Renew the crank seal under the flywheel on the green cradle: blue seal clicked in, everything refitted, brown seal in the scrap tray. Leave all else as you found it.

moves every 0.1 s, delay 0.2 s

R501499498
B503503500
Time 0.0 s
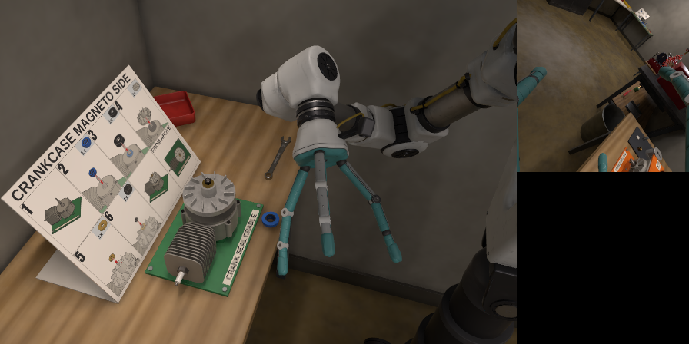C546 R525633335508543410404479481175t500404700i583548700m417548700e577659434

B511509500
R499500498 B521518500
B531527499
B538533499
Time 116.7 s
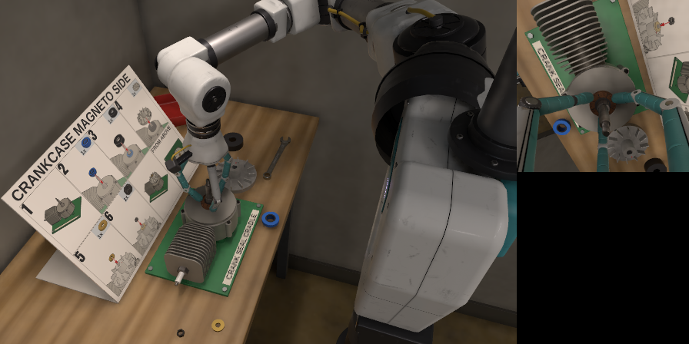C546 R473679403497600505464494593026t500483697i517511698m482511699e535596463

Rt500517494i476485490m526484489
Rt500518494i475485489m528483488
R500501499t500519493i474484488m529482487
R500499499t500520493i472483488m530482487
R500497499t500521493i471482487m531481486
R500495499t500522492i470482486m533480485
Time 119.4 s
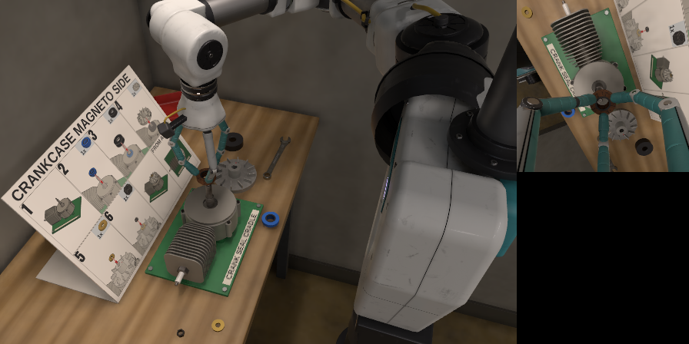C546 R472656406497600505467494594026t500482697i517509698m484511699e536588465

R482493559500524502500e528492505
R481498563500525503500e527493504
R480498564500525503500
R480498564500525504500
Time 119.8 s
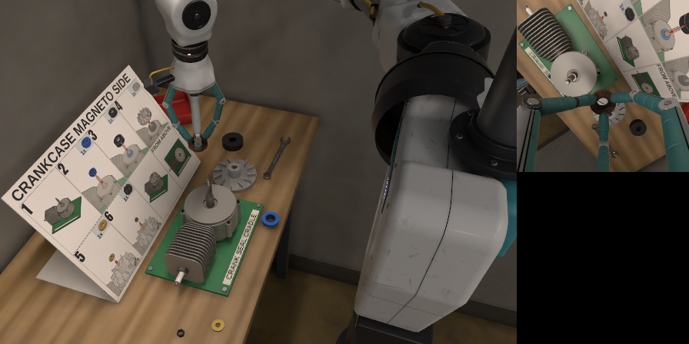C546 R465651428495600505496494600026t500482697i517509698m484511699e544585467

R480499563500525504500
R481499563500525504500t500518494i475486489m526483488
R481499563500525504500t500521493i471484487m529482486
R480498563500525504500t500515495i478488491m522486490
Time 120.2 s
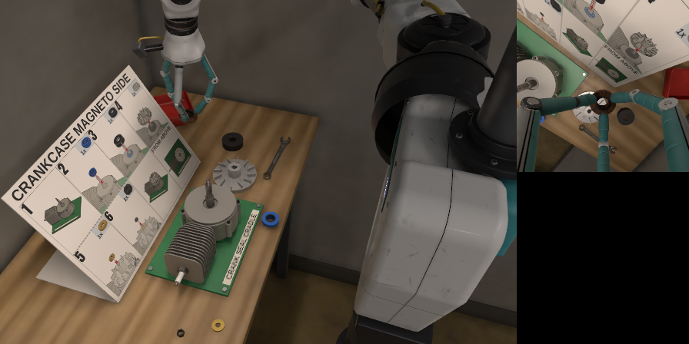C546 R457651450493600506526496597026t500482697i517509698m484511699e548584467

R480498563500525504500
R480498563500525504500t500517494i477487490m524484489
R481499563499525504500t500520493i473485488m528482487
R481500563499526504500t500522492i470483486m531481485
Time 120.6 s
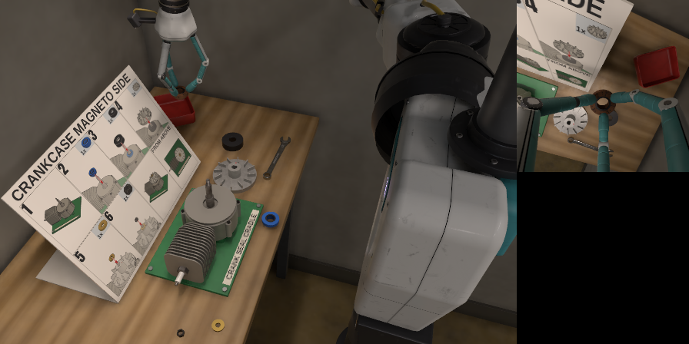C546 R450651472491599507554499584026t500482697i517509698m484511699e546585467

R482503560499530504500t500524491i468482485m533480484
R482507557499533505500
R484519551499526504500
R486531545500517503500
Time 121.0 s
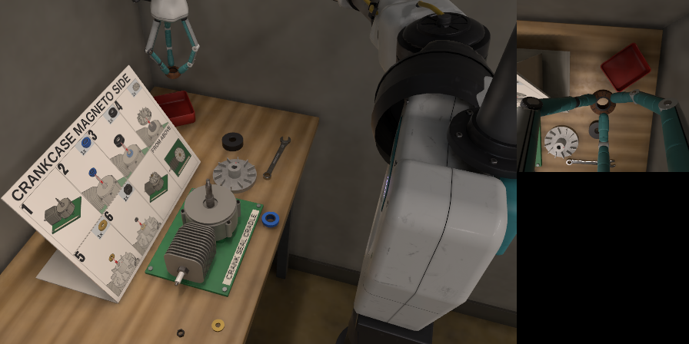C546 R444653491490599507577503564026t500482697i517509698m484511699e538586466

R489545534
R493552523
R497551511
R499544503
